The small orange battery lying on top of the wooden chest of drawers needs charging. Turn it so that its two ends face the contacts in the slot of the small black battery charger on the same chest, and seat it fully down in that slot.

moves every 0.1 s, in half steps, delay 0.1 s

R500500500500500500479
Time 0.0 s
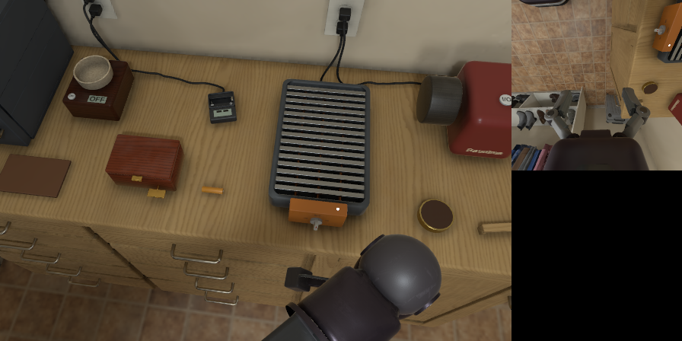C562 R530645272500600501516499599070e509596259

R499500520505488492500
R498498552511468483500
R495494576514452473500
R492490586514444467500
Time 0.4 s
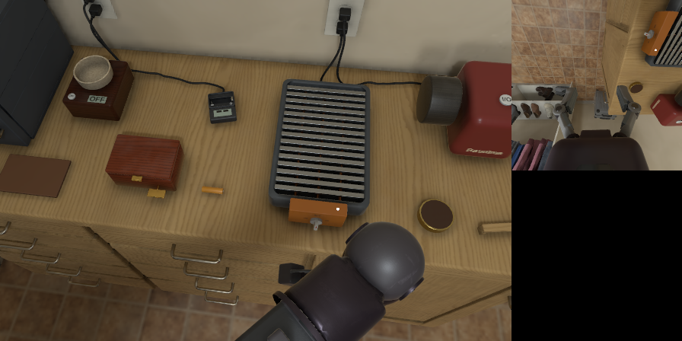C562 R530645280509599506500494600051e506596262

R488486587511440463500
R486482587505440460500
R482482583499442460500
R480480579495442462500
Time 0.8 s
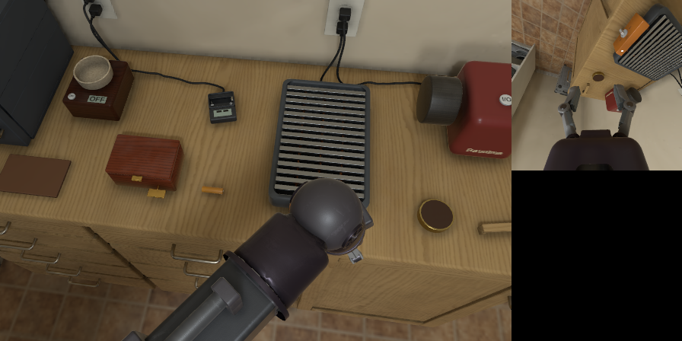C562 R527642299531593520454496589049e495596272

R477478575491442461500
R473478570485444459500
R471478566479448458500
R470480562473450460500
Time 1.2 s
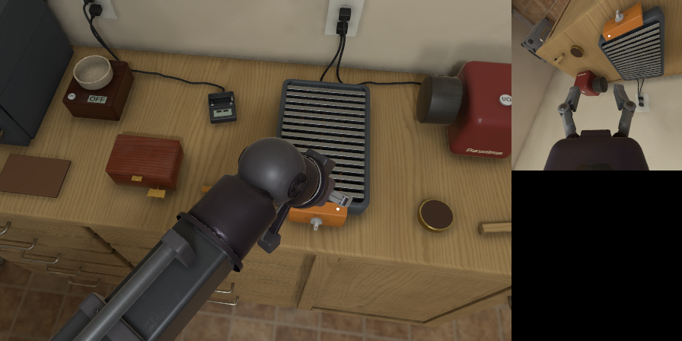C562 R522637316548584527424524561049e484596283

R466482558468450464500
R464484554464452463500
R460484549458454465500
R457488545454456469500
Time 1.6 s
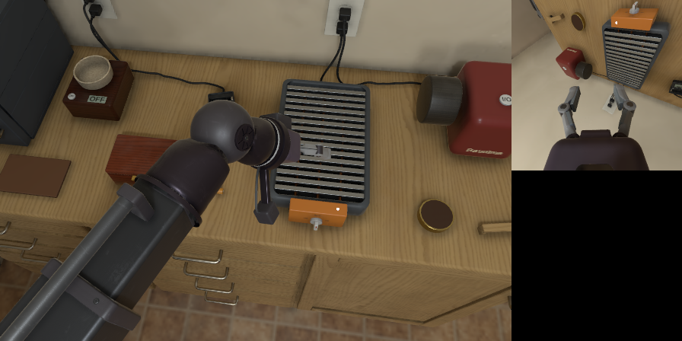C562 R515633329560576526420557519049e472596294

R455490541452458475500
R453494537450458476500
R451496535447460480500
R450498533445462484500
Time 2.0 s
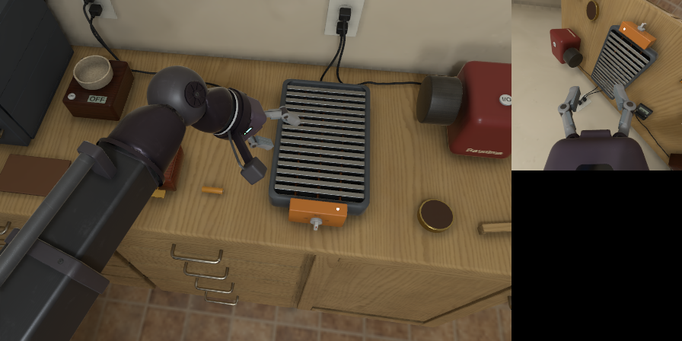C562 R503631339567572517437568463049e458596309

R448500530443462488500
R446500528443462490500
R446500526442464494500
R444500524440464496500
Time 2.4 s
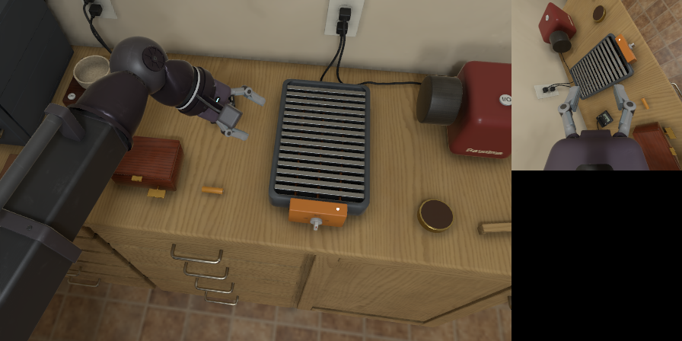C562 R493631345569572506455549425049e450596318

R448500520444466498500
R453500519450470500500
R459500515458476503500
R467500512466482504500
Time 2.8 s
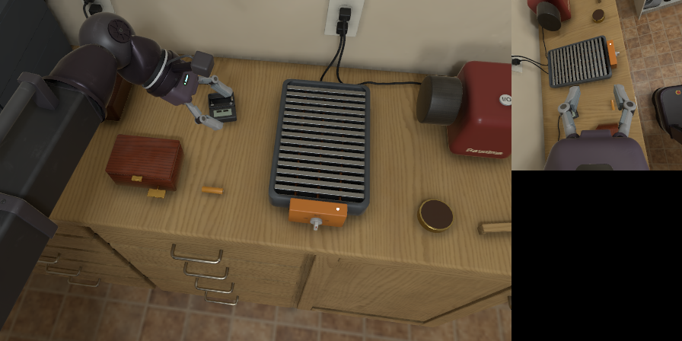C562 R482631350569572493477514404049e441596328

R479500507478488502500
R492500501490494501500
hold
hold
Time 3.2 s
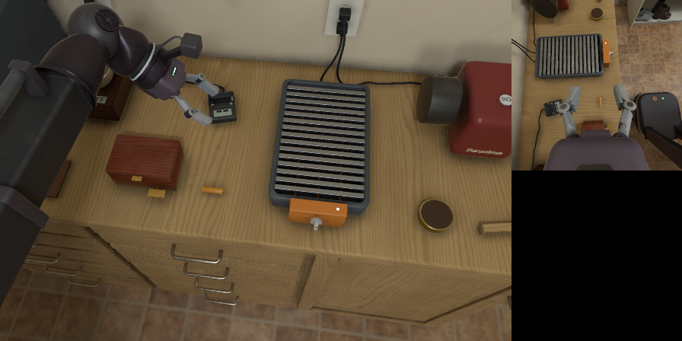C562 R478631351569572488484499401049e437596333

hold
R500502502
R500508500e500508500
R502518500e500518500
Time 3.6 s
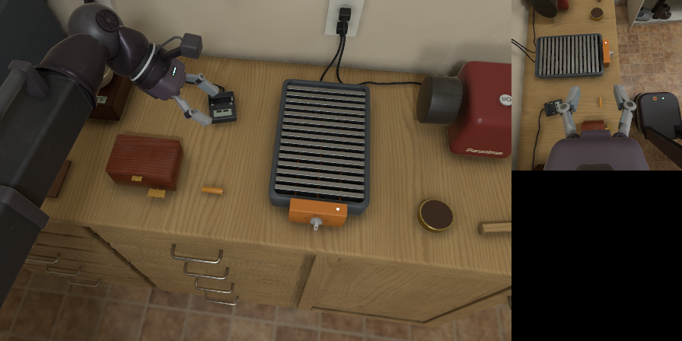C562 R478632351569572489484500401049e437596333

R502528500e502528500
R500536500e500534500
R500542500e500540500
R500548500e502542500
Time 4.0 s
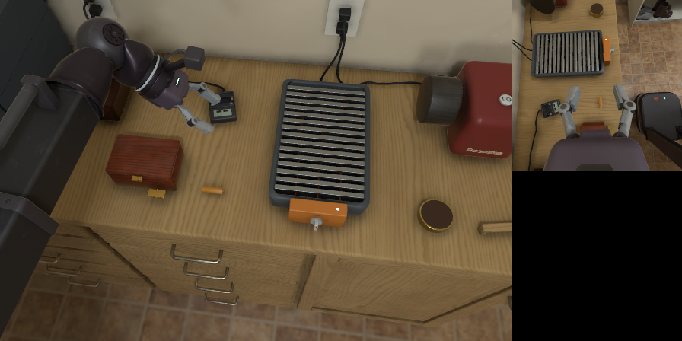C562 R478638351569572489484500401049e437602333

R500556500e506544498
R500554500e504544498
R500552500e502542500
R500552500e502542500
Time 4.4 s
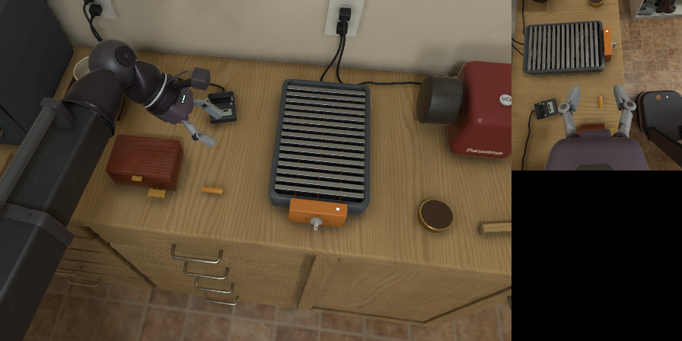C562 R478649351567573489484500401049e437612333

R500552500e502542500
R502550500e502542500
R502550500e502542500
R500552500e500544498
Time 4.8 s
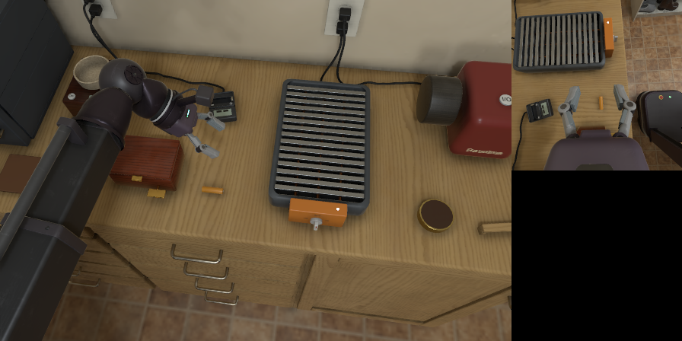C562 R478660351567573489484500401049e437625333

R500552498e500544498
R500552498e500544498
R500550500e500542500
R500550500e500542500
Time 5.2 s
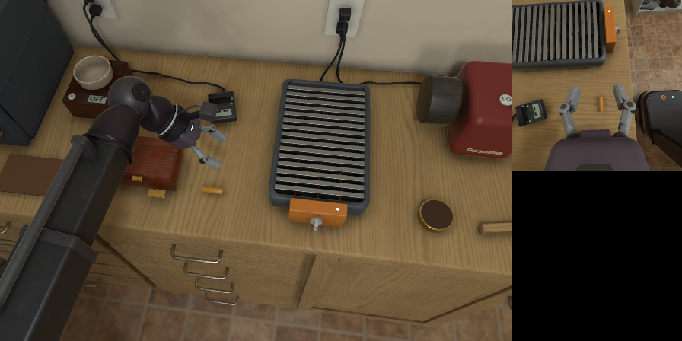C562 R478669351567573489484500401049e437632333

R500554500e502542500
R500552500e502542500
R500550500e500542500
R500550500e500544500
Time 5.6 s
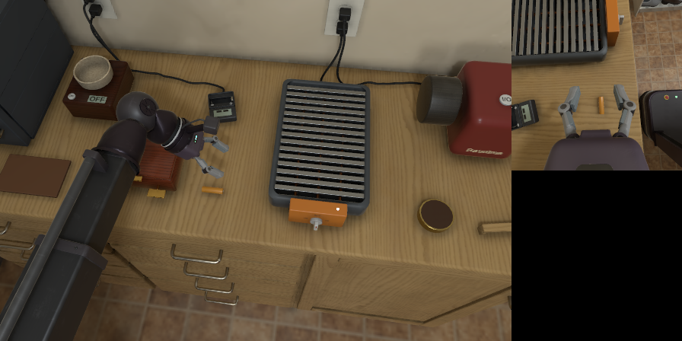C562 R478679351567573489484500401049e437642333

R500550500e500544500
R500552500e502542500
R500550500e502544500
R502552500e502544500
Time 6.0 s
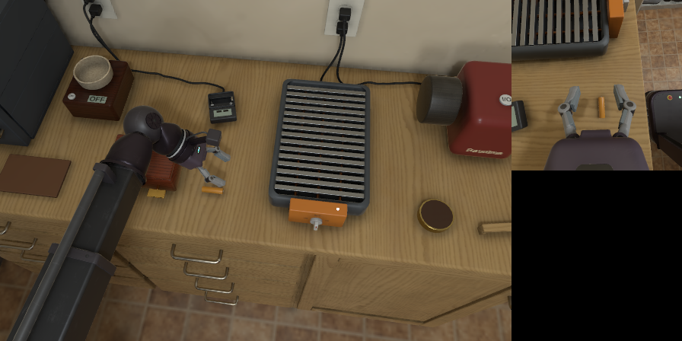C562 R478689351567573489484500401049e437652333

R500550500e500544500
R500544500e498544500
R500534500e496540500
R500524500e498526500
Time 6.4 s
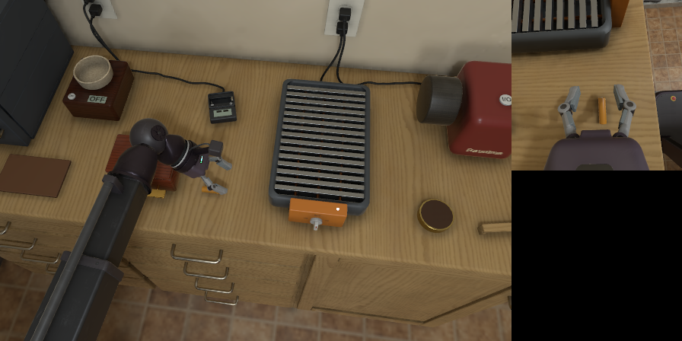C562 R478699351568572489484500401049e437664333

R500512500e500512500
hold
hold
R490508495501500508484
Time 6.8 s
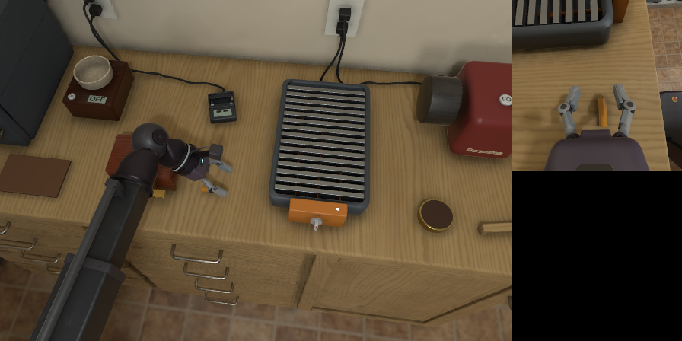C562 R478701351569572489484500401049e437666333

R480518493503500516500
R478520492503500518500
R482518497503500518500
R486516499503498516500
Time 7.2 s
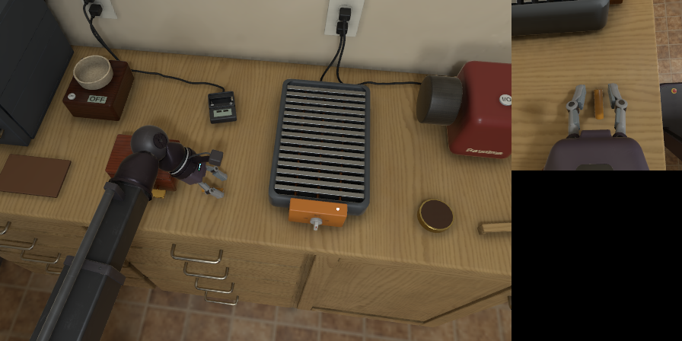C562 R474704350561579490484500401033e437666331

R488514499501498514500
R490510499501500512500
R494510500501500512500
R496508500501500510500
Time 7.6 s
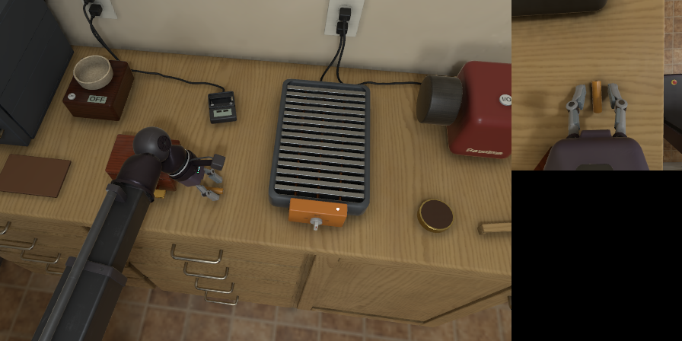C562 R471708350551585492485500401033e438666330

R496504500502500506500
R496502502
R500500500500500502500
hold
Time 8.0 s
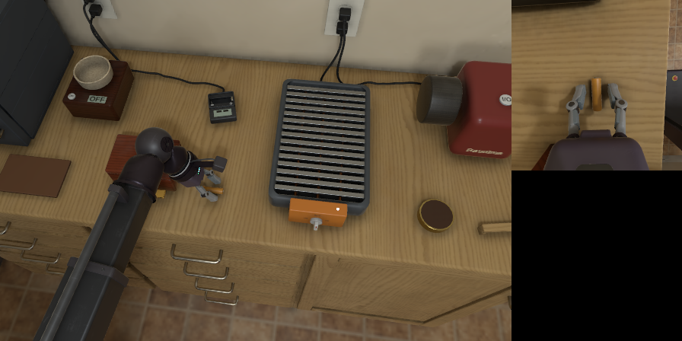C562 R470708350549587493485500401033e439666330

hold
R500500500500500500467
hold
hold
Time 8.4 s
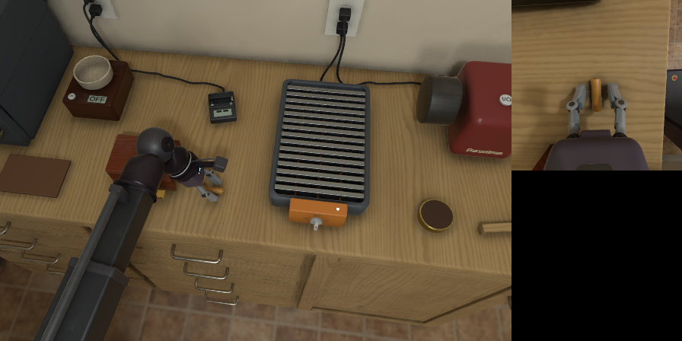C562 R471708350549587492485500401025e439666330

hold
hold
hold
hold
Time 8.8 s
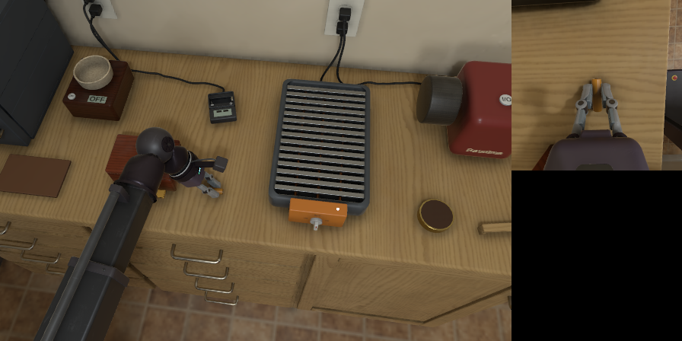C562 R471708350549587492485500401012e439666330

hold
R500494500
R500484500e500484500
R500474500e500474500
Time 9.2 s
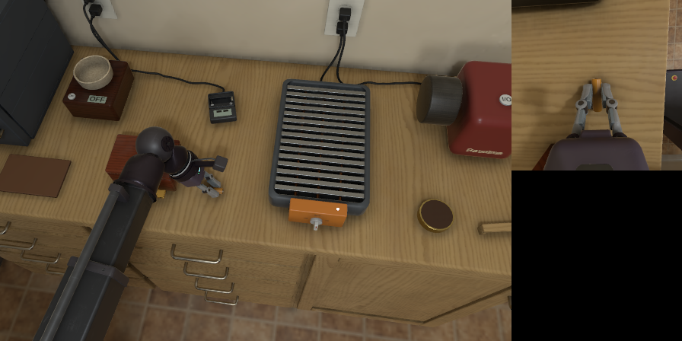C562 R471707350549587492485500401012e439664330

R500474500e500474500
R500484500e500484500
hold
hold
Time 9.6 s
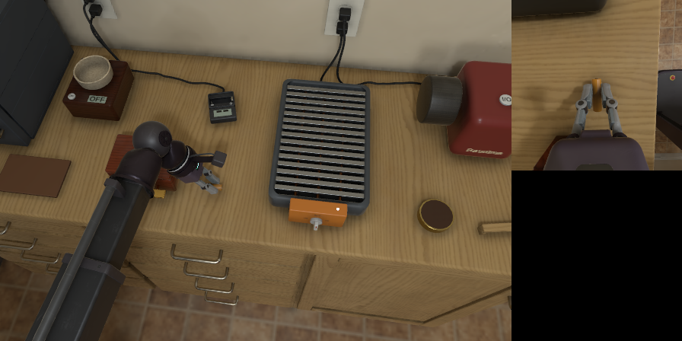C562 R471703350549587492485500401012e439661330

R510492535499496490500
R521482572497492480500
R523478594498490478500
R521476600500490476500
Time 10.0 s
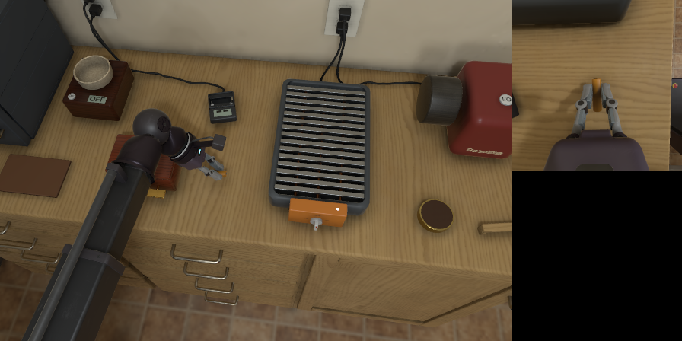C562 R474701360557582493488500401012e438661338

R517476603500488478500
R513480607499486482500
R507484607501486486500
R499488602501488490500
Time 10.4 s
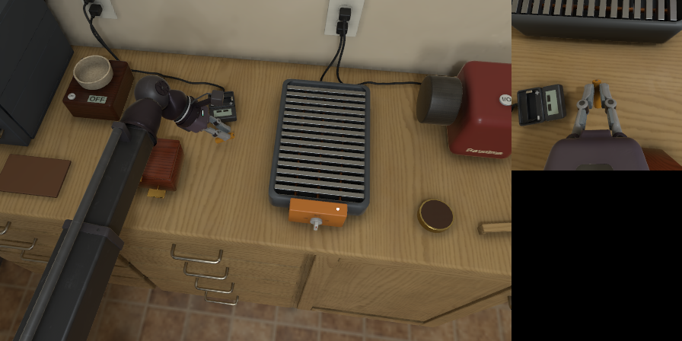C562 R478696384569573498498500400000e437661358

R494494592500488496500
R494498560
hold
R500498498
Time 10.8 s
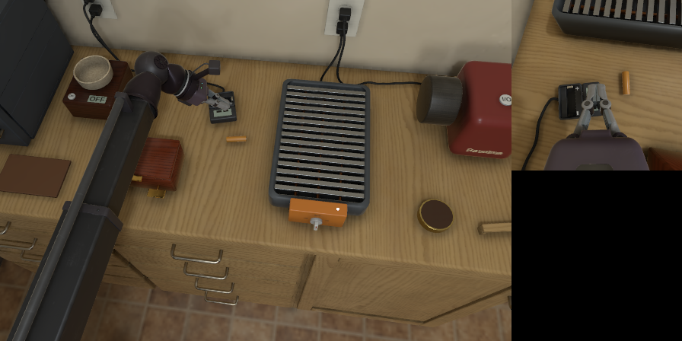C562 R477695400571570503504500400000e436661374

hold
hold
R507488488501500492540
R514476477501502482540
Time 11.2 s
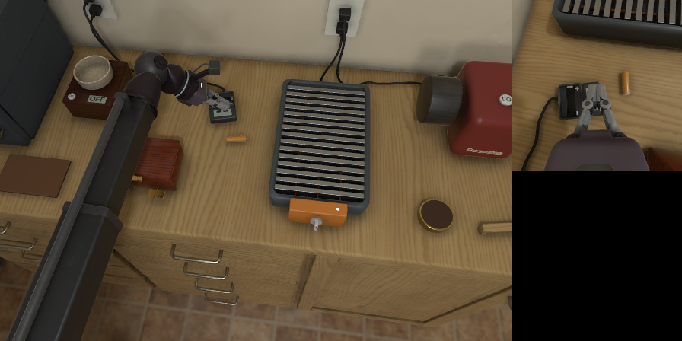C562 R478694399573568503504500400000e436661373

R518472467501504480540
R521474463501504480540
R521482461501502488533
R521490461500502494500
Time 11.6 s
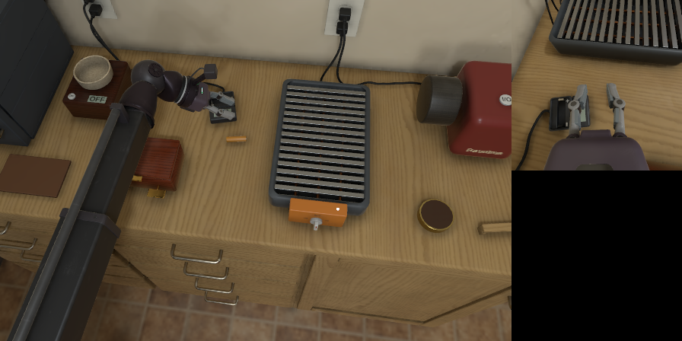C562 R481690392581559502502500400035e435661368

R520496465
R516498473500502500500
R507498484500502500500
hold
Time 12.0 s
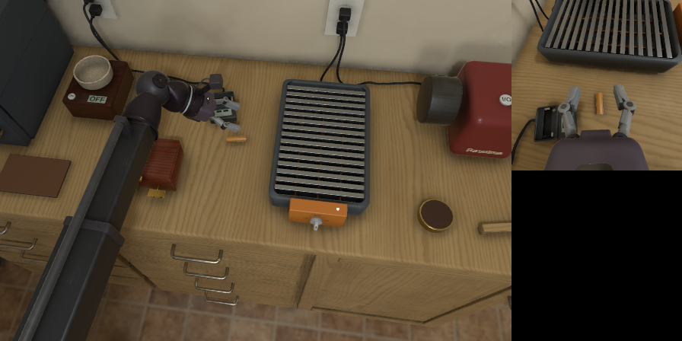C562 R485689385582557501501500400048e438661361

R500500500
hold
hold
R500510500e500510502
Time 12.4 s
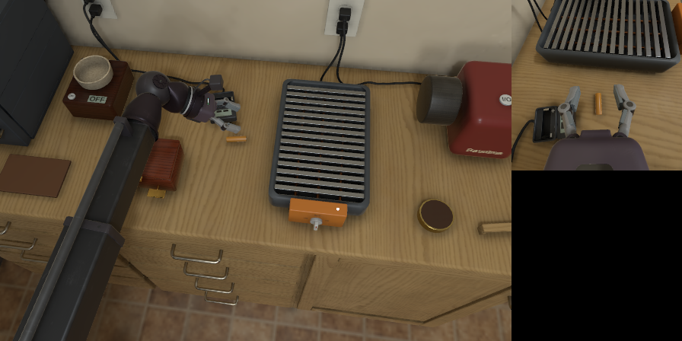C562 R485689385582557500500500400048e438661361

R500526500e500528502
R500542500e500538500
R500548500e500544500
R500544500e500544502
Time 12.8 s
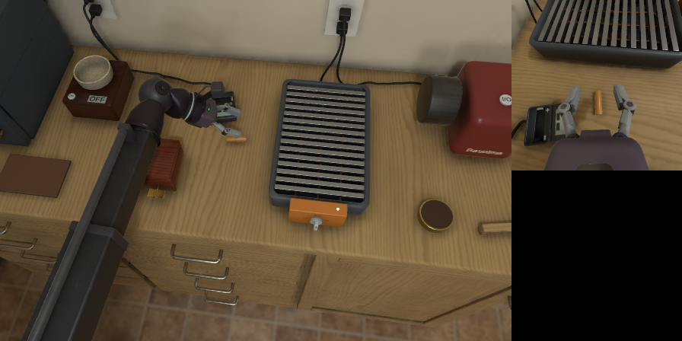C562 R485695385582558500500500400048e438666361

R500530500e498532502
R500512500
hold
hold
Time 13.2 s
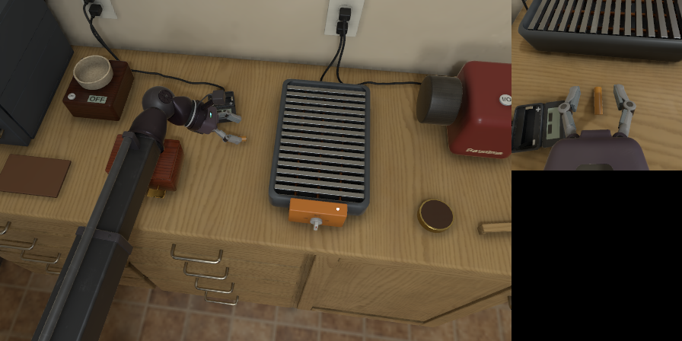C562 R485701385582558500500500400048e438672361

hold
R500502500500500500484
R498512500499500508500
R496520500499500516500
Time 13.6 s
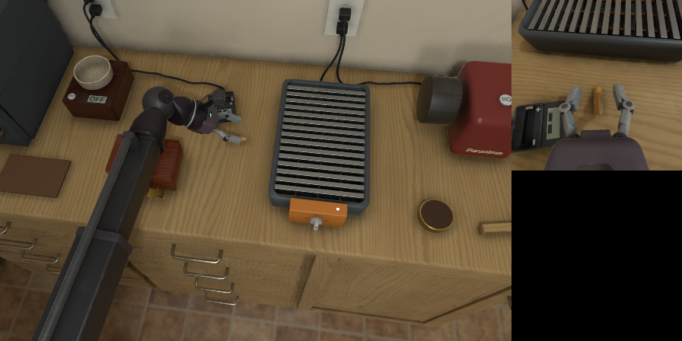C562 R484701385581558500500500400043e438673361

R496522500499500518500
R496522498501500516500
R496520500501500514500
R498516500499500512500
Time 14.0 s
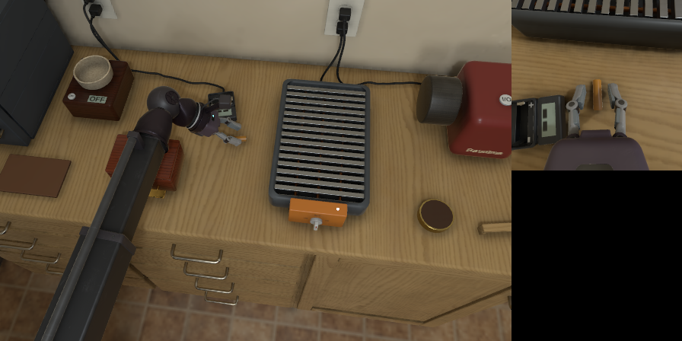C562 R483706385573568500500500400032e440673361

R500510500499500510500
R500508500499500508500
R498504500500500506500
hold
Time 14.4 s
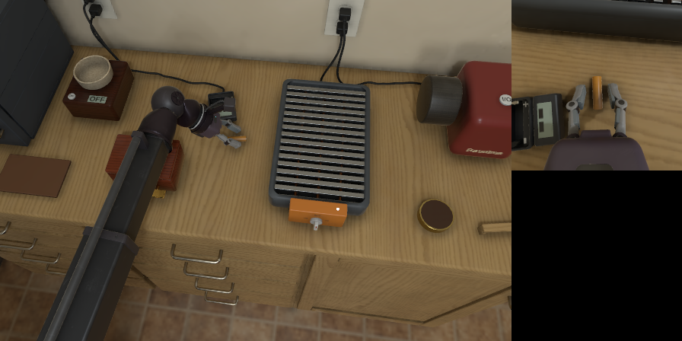C562 R483708385568573500500500400032e442673361

R500500498
hold
hold
hold
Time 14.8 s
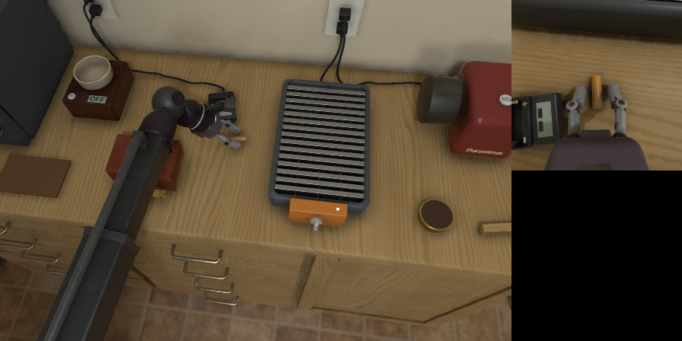C562 R483708385568573500500500400032e442672361

R500500500500500500467
hold
hold
hold
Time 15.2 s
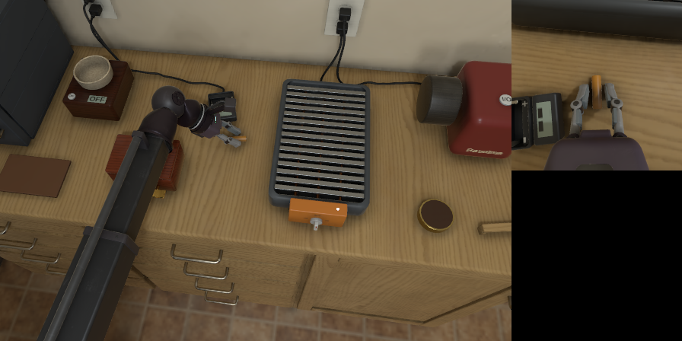C562 R483708385568573500500500400018e442672361

hold
hold
hold
hold
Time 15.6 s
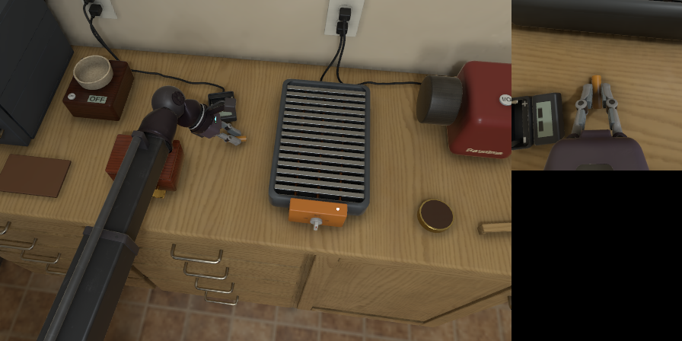C562 R483708385568573500500500400012e442672361

R500496500
R500484500e500486500
R500472500e500474500
R500472500e500472500
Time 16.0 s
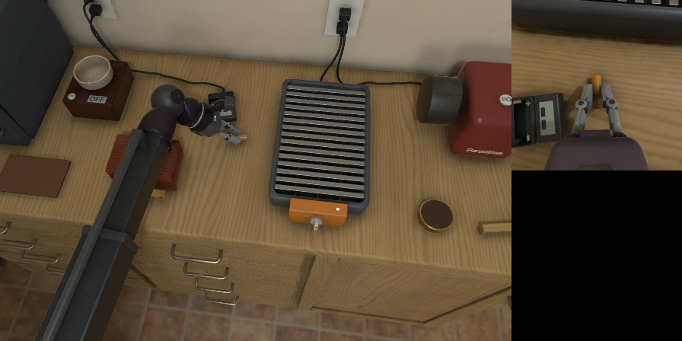C562 R483706385568573500500500400012e442671361

R500484500e500484500
hold
hold
R493488520501498488500
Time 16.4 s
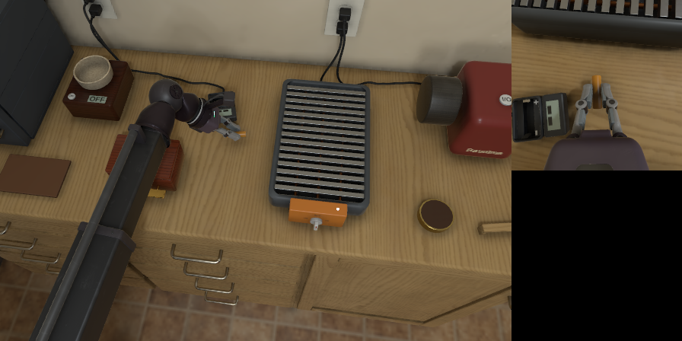C562 R483703385568573500500500400012e442667361

R485474543502496478500
R478470561502494476500
R475470568502494478500
R475478566501494484500
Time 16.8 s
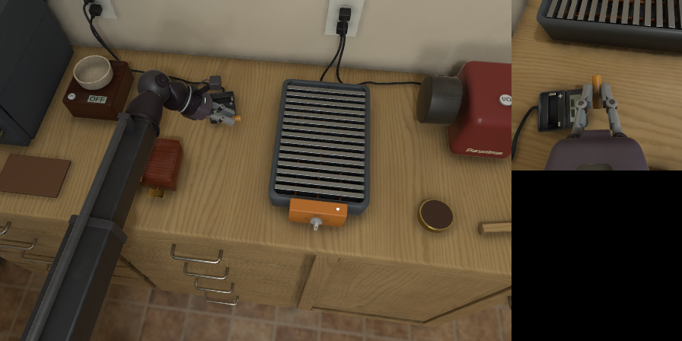C562 R479698395578563503504500400012e436668368

R476486562501492492500
R478494555500494496500
R481498547500494498500
R485500539
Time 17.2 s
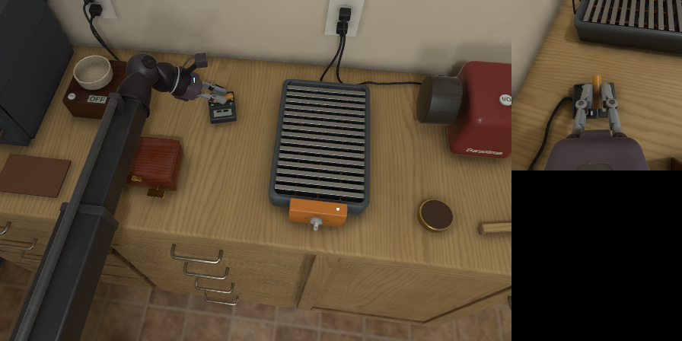C562 R474696410581558507509500400012e429668382

R488498531500496500500
R493500516
R498500504
hold
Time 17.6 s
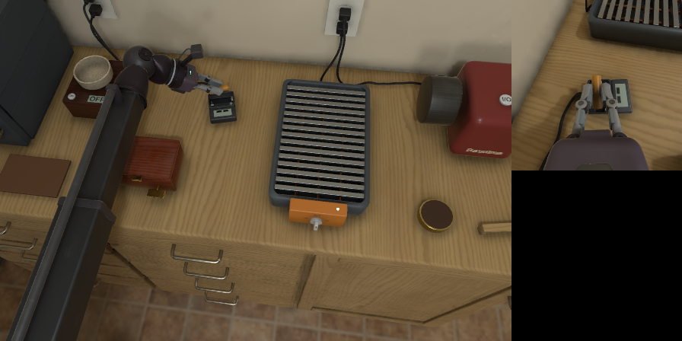C562 R473696414581558509511500401012e427668385

hold
R502508498500500506500
R502516496499500512500
R502516496499500514500
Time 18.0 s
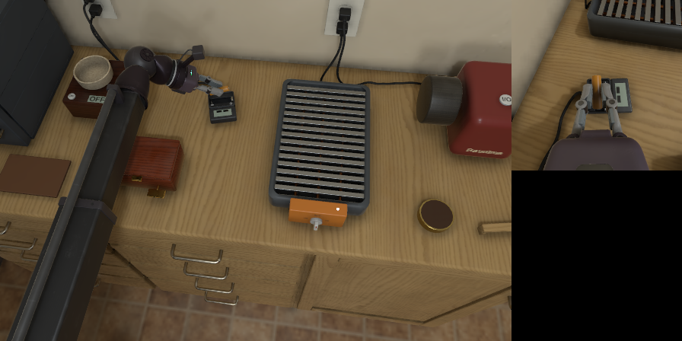C562 R473697414579560508511500401012e428668385

R502514498499500512500
R502512498497500510500
R500512498497500508500
R500512500499500510500
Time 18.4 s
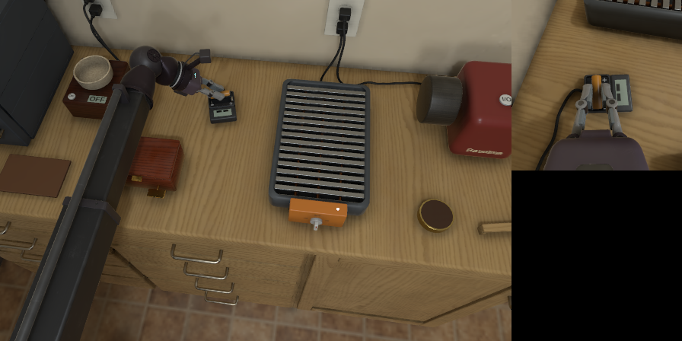C562 R473700413574567508511500401012e431667385

R502512500499500510500
R502512500499500510500
R502510500499500508500
R502508498497500508500
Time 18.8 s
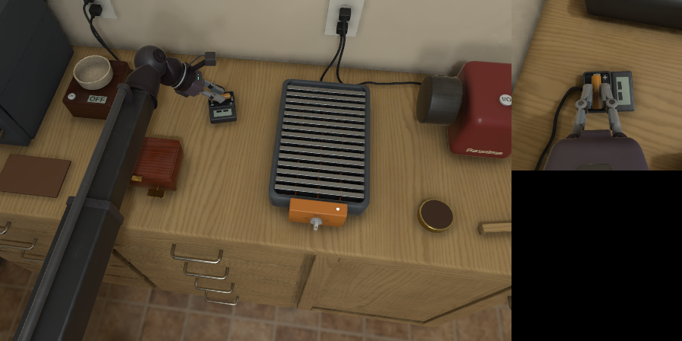C562 R473703413569572508511500401012e433667385

R500508498497500508500
R500508500500500506500
R500506500500500504500
hold
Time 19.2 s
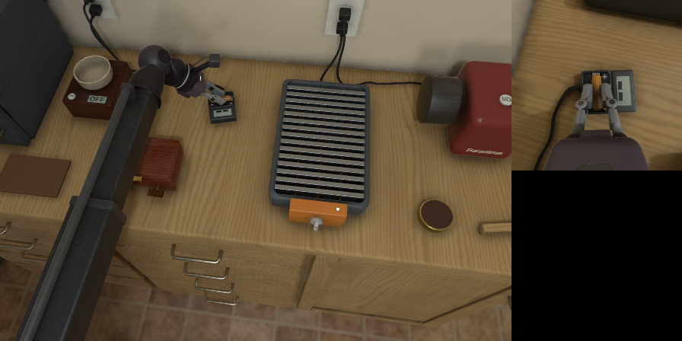C562 R473704413565575507511500401012e435667385

hold
hold
R500500500500500500510
R500500500500500500505
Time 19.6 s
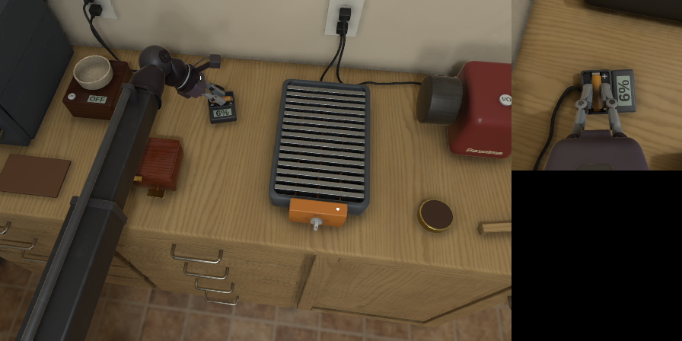C562 R473705413565576507511500401014e435668385

hold
hold
R500496500500500498500
R500490500503502492500
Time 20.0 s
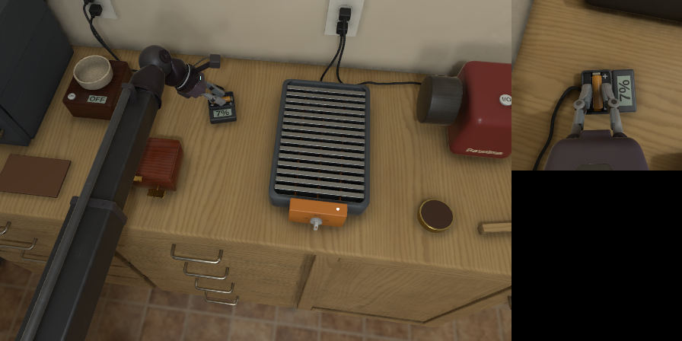C562 R473705413565576507511500401016e435668385

R500486500503502488500
R500486500501500490500
R502488500501500492500
R502490500501500492500
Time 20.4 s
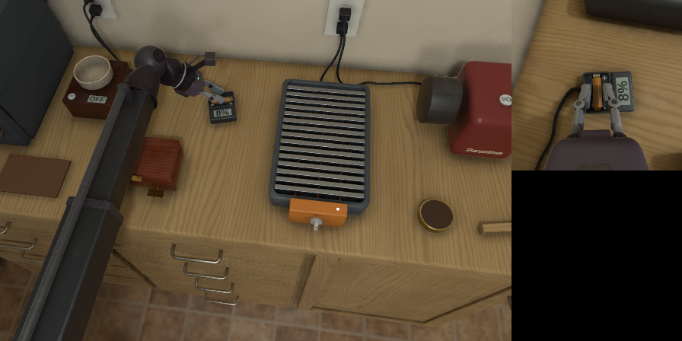C562 R473702413570571507510500401017e433668385

R500492500
R500498500500500498500
hold
hold
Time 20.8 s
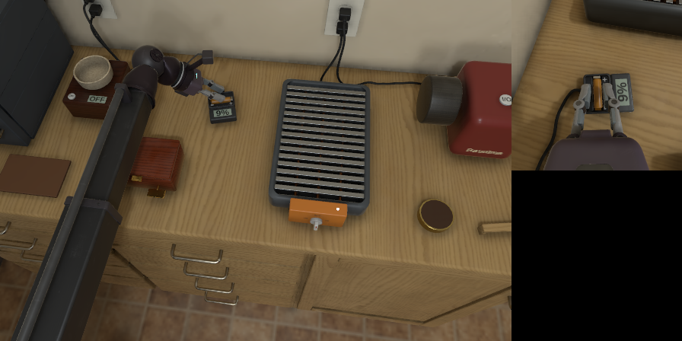C562 R473701413573568507510500401017e432667385

hold
R500498498500500500483
hold
R500500500
